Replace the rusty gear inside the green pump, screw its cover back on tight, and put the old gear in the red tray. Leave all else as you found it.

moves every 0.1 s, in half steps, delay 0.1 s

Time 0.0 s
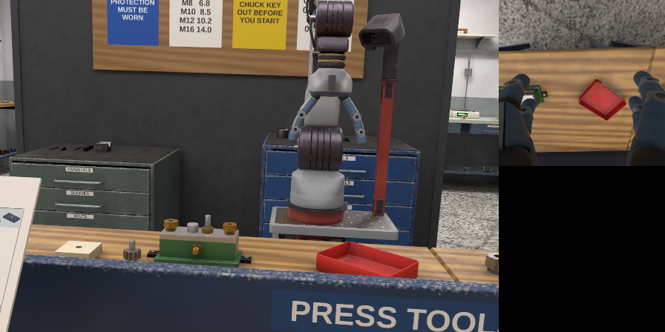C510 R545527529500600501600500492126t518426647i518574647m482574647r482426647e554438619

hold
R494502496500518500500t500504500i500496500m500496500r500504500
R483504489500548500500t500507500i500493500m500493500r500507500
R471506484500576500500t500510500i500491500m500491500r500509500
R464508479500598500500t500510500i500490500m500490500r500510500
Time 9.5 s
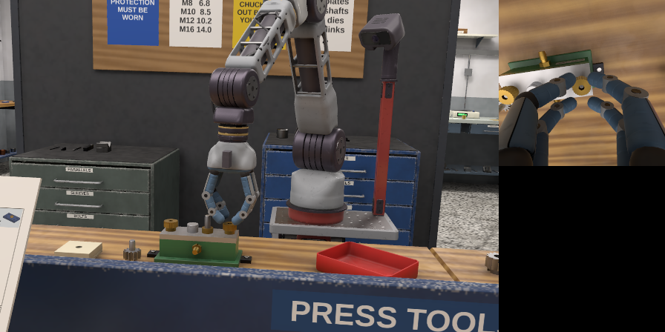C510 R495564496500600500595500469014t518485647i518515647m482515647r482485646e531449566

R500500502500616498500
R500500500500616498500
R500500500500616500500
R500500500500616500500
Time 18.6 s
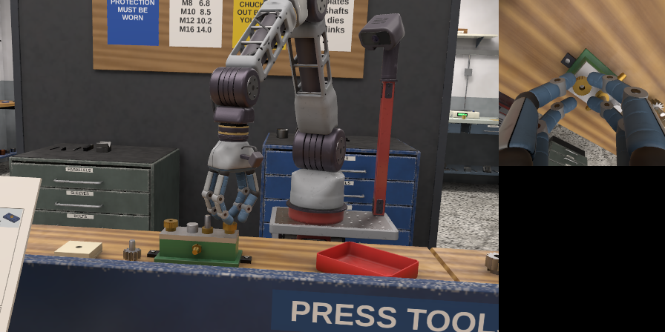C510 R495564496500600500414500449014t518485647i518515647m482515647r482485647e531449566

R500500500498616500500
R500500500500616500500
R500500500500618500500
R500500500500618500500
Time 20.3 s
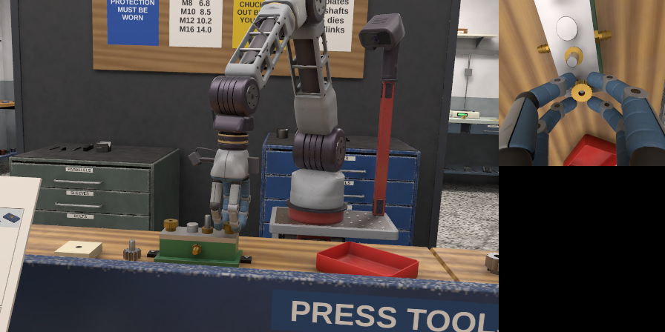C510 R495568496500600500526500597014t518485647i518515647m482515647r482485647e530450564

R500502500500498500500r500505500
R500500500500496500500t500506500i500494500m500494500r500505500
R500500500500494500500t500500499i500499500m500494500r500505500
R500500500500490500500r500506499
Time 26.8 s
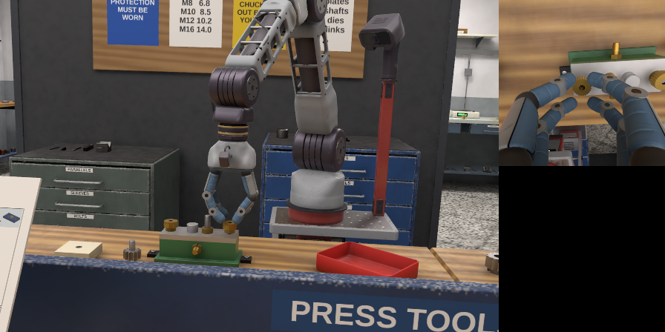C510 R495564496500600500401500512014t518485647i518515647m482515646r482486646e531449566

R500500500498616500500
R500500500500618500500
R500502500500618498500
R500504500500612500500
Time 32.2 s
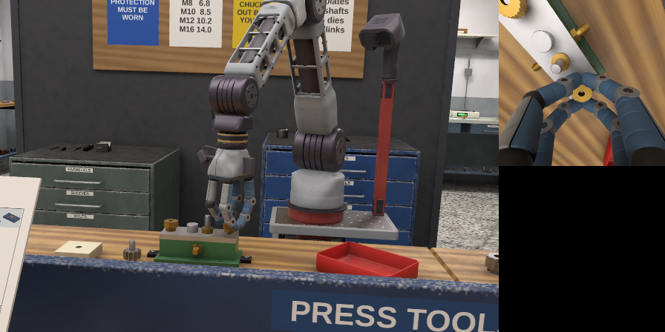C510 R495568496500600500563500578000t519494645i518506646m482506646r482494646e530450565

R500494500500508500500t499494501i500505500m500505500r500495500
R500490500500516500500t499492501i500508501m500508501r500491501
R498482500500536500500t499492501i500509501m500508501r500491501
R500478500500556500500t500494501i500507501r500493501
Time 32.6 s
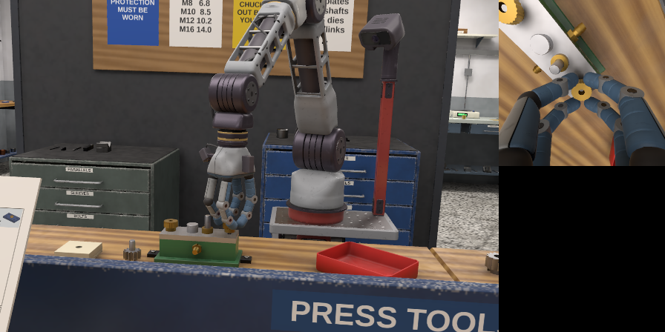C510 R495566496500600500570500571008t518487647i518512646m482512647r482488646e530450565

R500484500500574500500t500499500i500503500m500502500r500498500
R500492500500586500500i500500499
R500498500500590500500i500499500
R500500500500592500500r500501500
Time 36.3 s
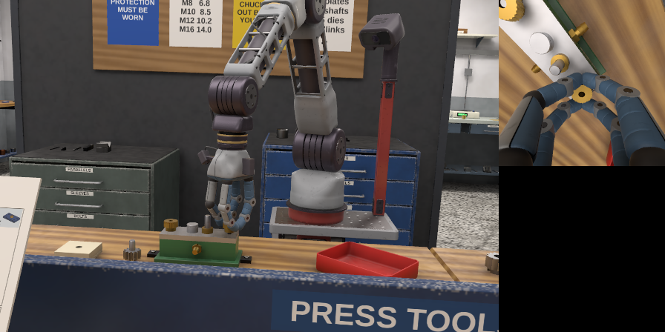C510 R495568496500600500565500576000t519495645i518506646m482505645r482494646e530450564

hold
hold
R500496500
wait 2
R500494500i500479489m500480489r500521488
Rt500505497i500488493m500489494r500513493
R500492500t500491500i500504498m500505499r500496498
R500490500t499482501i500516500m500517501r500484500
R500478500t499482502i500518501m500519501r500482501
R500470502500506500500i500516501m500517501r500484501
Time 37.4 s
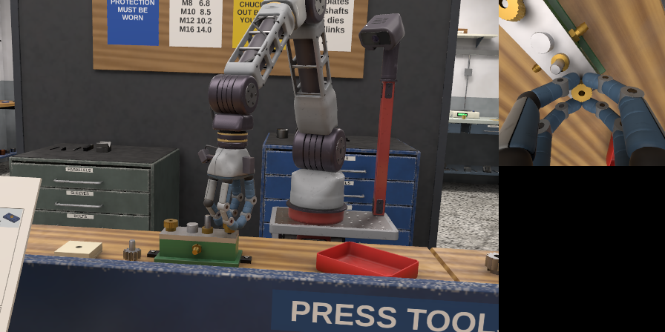C510 R495567496500600500565500576002t519490645i518509645m482507645r482492645e530450565

R502474502500528500500i500506501m500507501r500493501
R502486500500556500500t500499500m500501500r500499500
R502494498500582500500t500501500i500499500m500499500
R502494500500602500500t500501500
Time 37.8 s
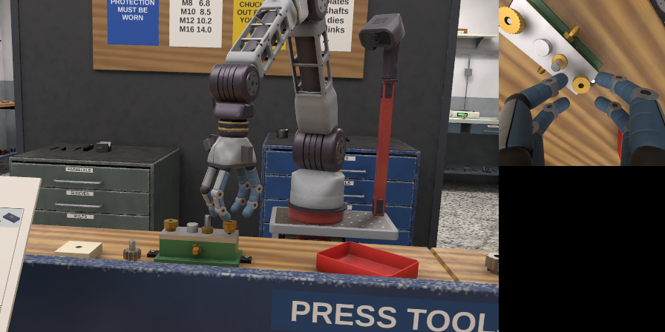C510 R495562496500600500580500560034t518475647i518525647m482525647r482475647e531448567

R504496500500610500500i500499500
R504498500500612498500
R502498500500612498500
R502498500500612500500
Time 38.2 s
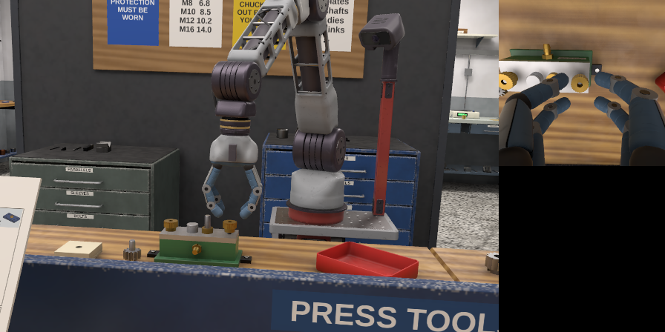C510 R496561496500600500600500496032t518476647i518524646m482524646r482476646e532448568

R504498498500610500500
R504498498500610500500
R502500500498612500500
R502500500498612500500
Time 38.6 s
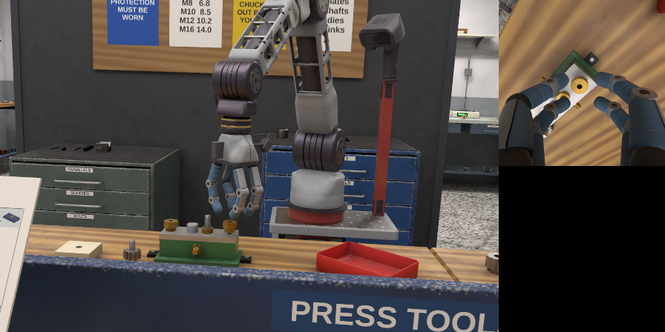C510 R496561496500600500556500417032t518476647i518524647m482524646r482476646e532448568

R504500500500612498500
R504500500500612498500
R502500500500612500500
R502500498500610500500
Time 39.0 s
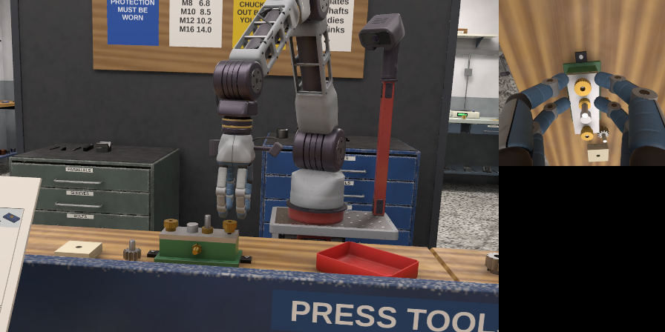C510 R497561496500600500486500401032t518476647i518524647m482524646r482476646e532448568

R504500498498610500500
R504500500498612500500
R504500500500612500500
R502502500500612500500
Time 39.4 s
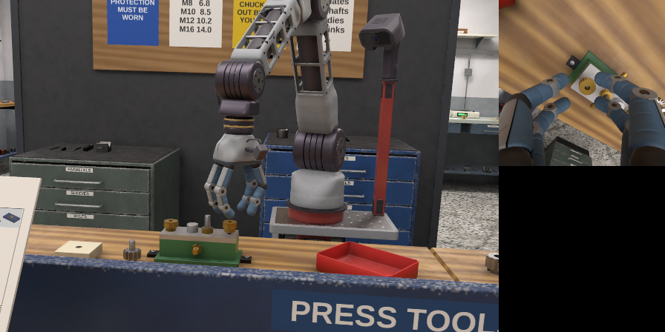C510 R498560496500600500412500452032t518476647i518524647m482524646r482476646e533448568

R502502500500612500500
R502502500500612500500
R504504500498612500500
R504504500498610500500
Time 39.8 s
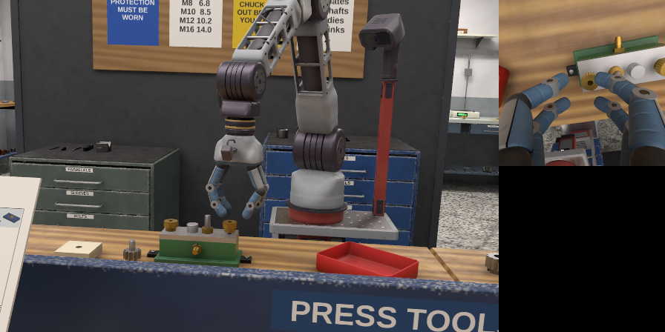C510 R498561496500600500406500533032t518476647i518524647m482524646r482476646e533448568

R502504500500610500500
R502504498500612500500
R502506498498608500500
R502510500498598500500
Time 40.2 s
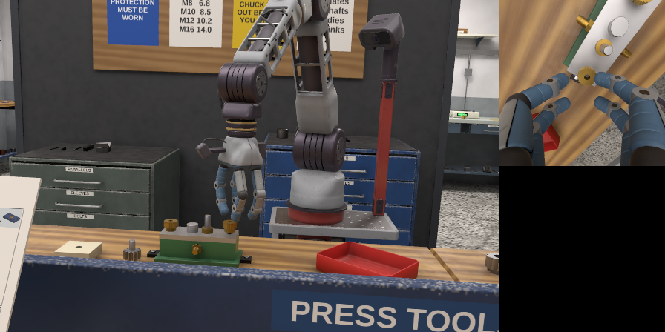C510 R499562496500600500461500592032t518476647i518524647m482524646r482476646e533448567

R502516500500566498500
R502522500500530498500
R500524500500510500500
R500522500
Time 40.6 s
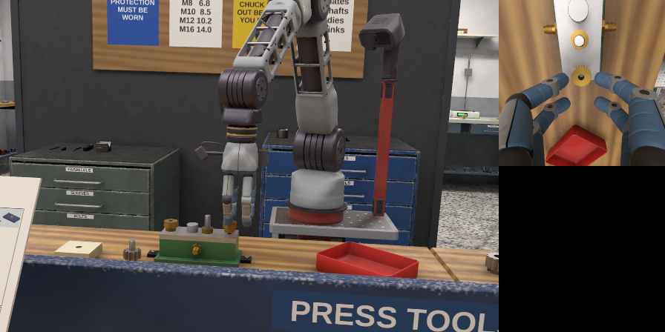C510 R499565496500600500510500599032t518476647i518524647m482524646r482476646e532449566

R500514500
hold
hold
Rt500502500i500498500m500499500r500501500
Rt500505500i500495500m500495500r500505500
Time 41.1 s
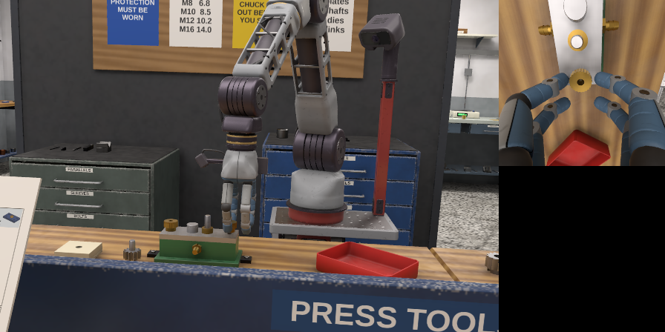C510 R499568496500600500512500599031t518476647i518524647m482524646r482476646e532449565

Rt500505500
Rt501500500i500495500m500495500r500505500
Rt500499500i500499500m500495500r500505500
Rm500495500r500505500
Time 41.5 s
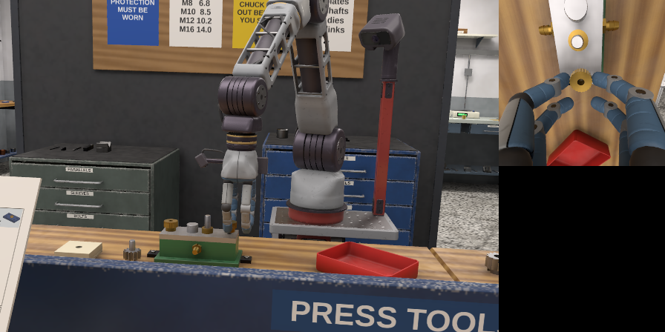C510 R499568496500600500511500599026t519478647i518520647m482519646r482481646e532449565

Rm500495500r500505500
Rm500495500r500505500
Rm500495500r500505500
Rm500495500r500505500
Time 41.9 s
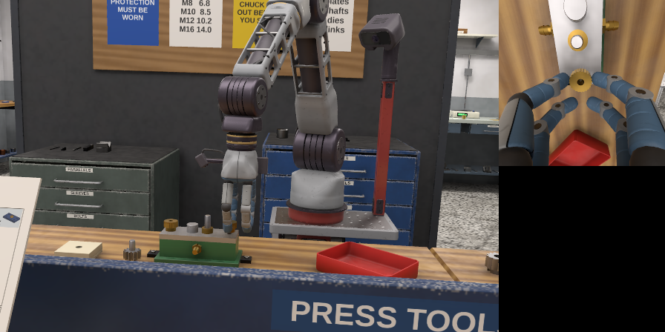C510 R499568496500600500511500599027t518478647i518520647m482513647r482487647e532449565

Rm500495500r500505500
Rm500495500r500505500
Rm500495500r500505500
Rt500506498i500492497m500494497r500506497
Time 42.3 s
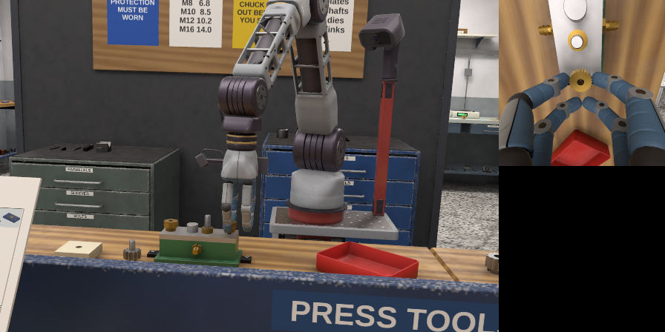C510 R499568496500600500511500599027t518478647i518520647m482508647r482493647e532449565

Rt500515494i500480492m500483490r500517490
Rt500522491i500470486m500473483r500527483
Rt500523490i500468484m500472482r500528482
R502496500
R502494500500498500500
R502494502500490500500
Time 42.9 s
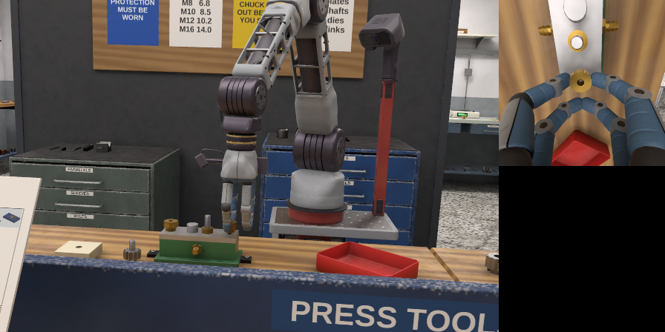C510 R499568496500600500511500599022t519480646i518518646m482505645r482495645e532449565

R502494502500482500500
R502494504500466500500
R501494508500450502500
R499494508500442502500
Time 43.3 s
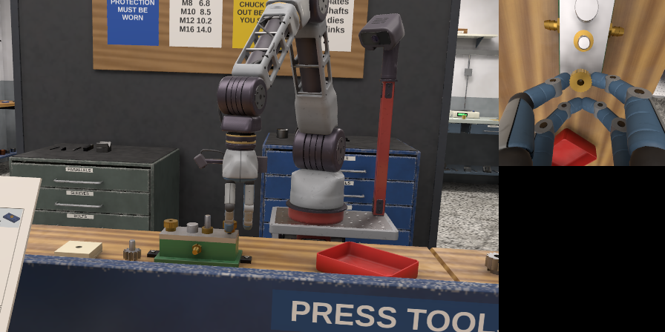C510 R499568497501600500497500600021t519480646i518518646m482505645r482495645e532449565

R499494508500442500500
R497494508500442500500
R497494508500442502500
R497494508500442502500
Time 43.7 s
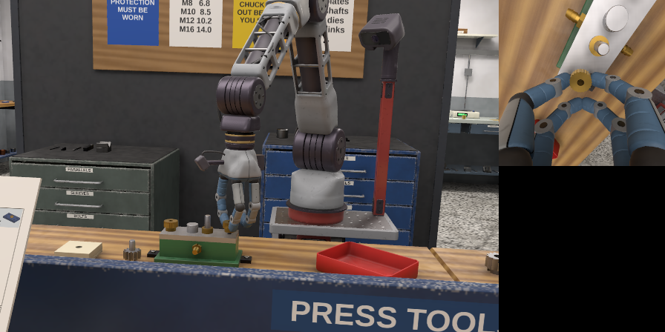C510 R498568498500600500456500590021t519480646i518518646m482505645r482495645e532449566

R495498508500444500500t500520492i500472487m500476485r500524485
R496500506500454500500t500517493i500476489m500479488r500521488
R498500504500468500500t500511497i500485495m500487494r500513494
R498500502500482500500t500510497i500486495m500488494r500512494
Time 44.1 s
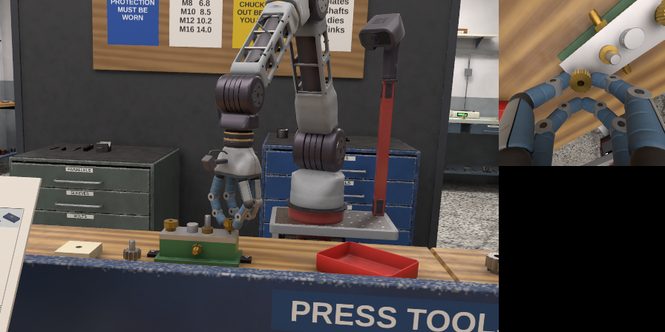C510 R497567500500600500423500564022t519480646i518518646m482505645r482495645e532448567

hold
hold
hold
hold
R500502500
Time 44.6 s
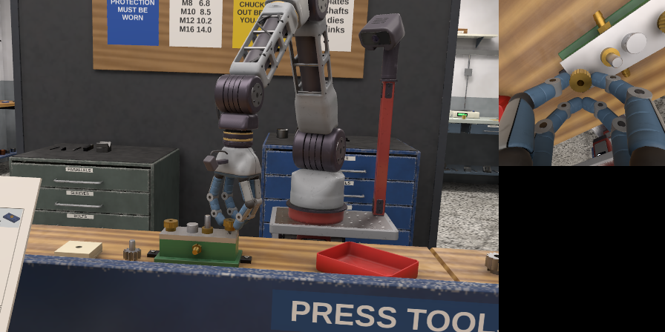C510 R497567500500600500420500560023t519480647i518518646m482506645r482495646e532448568

hold
hold
hold
R500488500
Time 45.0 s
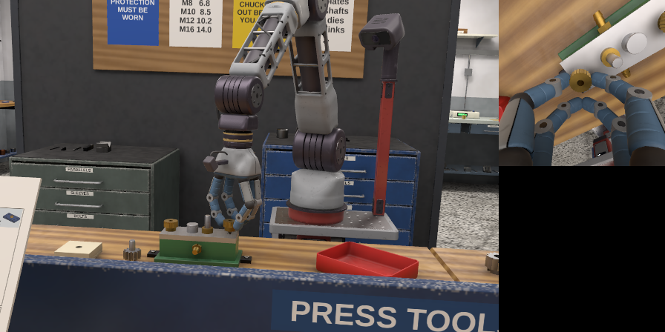C510 R497568500500600500420500560023t519480647i518518646m482506645r482495646e531448567

R502476500
R504468500500502500500
R510468501500508500500
R536476503500524500500
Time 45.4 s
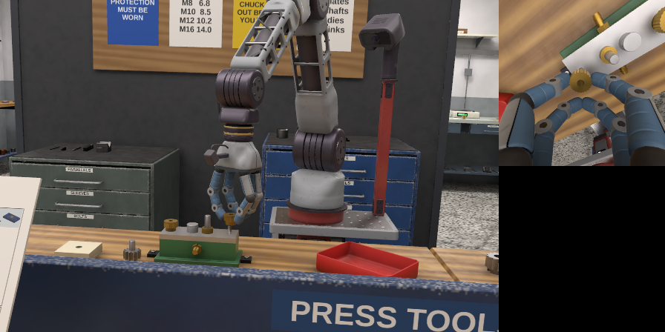C510 R498564500500600500420500560023t519480647i518518646m482506645r482495646e533447569

R564490505500542500500t500513495i501482493m500485492r500516492
R584510507500554500500t500516494i501479491m500482490r500519490
R590528508500560500500t500518493i501476490m500479488r500521488
R586548507500558498500t500520492i501473488m500476486r500524486
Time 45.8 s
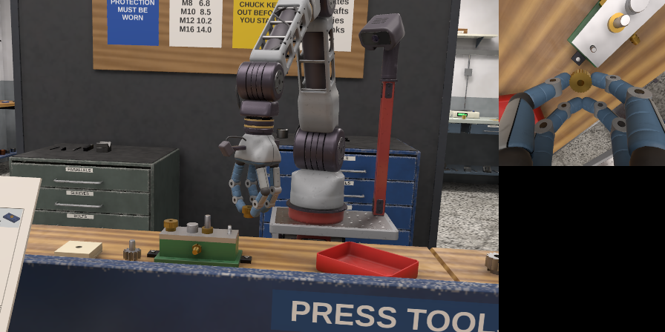C510 R510561501500600500440500580022t519480647i518518646m482505645r482495645e538445573

R574562506500550498500t500521490i501470485m500474483r500527483
R552570502500536500500t500522490i501468484m500472482r500528482
R532566503500522500500i501468484
R514550501500510498500i501468484
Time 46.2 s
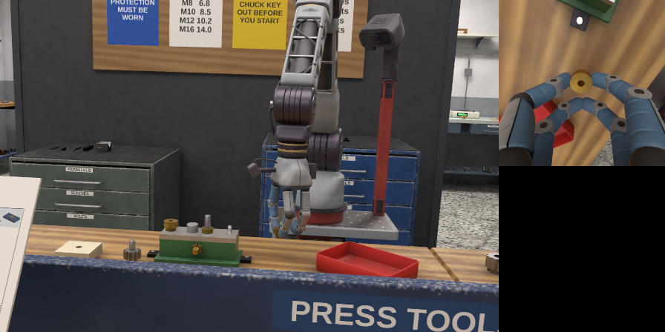C510 R524572502500600500470499595021t519481646i518518646m482505645r482495645e542446568

R504528500
R500512500t499519492i501472487m500476486r500524485
R500504500498500500500t499512495i501481492m500485492r500516492
Rt500509497i501485495m500488495r500512495
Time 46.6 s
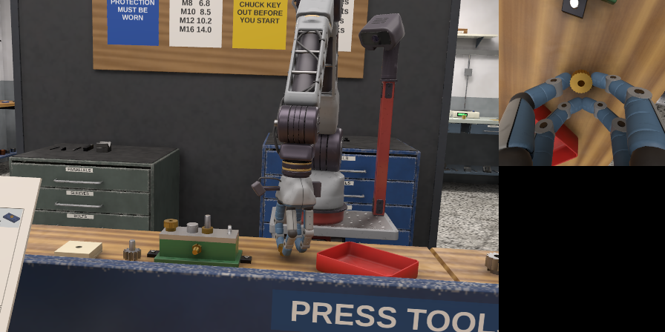C510 R527581503500600501477500597021t519481646i518518646m482505645r482495645e542448564

Ri501485494r500512494
Ri501485495m500488494
R500504500i501485495
R500508500i501485495
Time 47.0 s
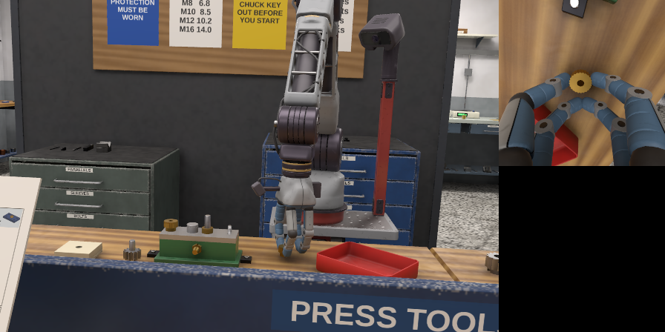C510 R527582503500600500477500597022t519480647i518518646m482506646r482495646e542448564

R500510500i501485495
R500508500i501485494
Ri501485494
Rt500513495i501482493m500485492r500515492
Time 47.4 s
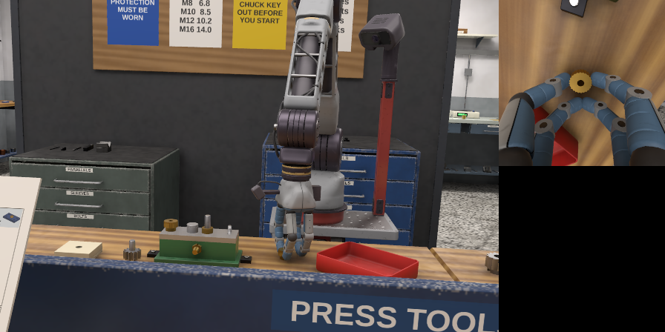C510 R527583503500600500477500597022t519480647i518518646m482506646r482495646e541449562

Rt500515494i501479491m500481490r500518490
Rt500518493i501476489m500479488r500521488
R500502500t500514495i501480492m500483491r500517491
R500502500500502500500t500505498i500493498m500494497r500506497
Rt500499500i500501500m500501500r500499500
Rt500499500
Rt500499500i500501500m500501500r500499500
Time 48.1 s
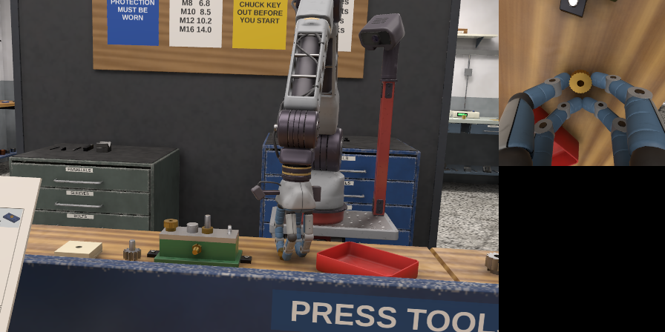C510 R527584503500600500478500597025t519479647i518519646m482507646r482493646e541449562

R500500500t500499500
R500498500t500497500i500503500m500502500r500498500
R500496500t500494500i500507500m500509500r500492500
R500494500t500494500i500507500m500514501r500486501
R500480500t500497500i500504500m500514501r500485501
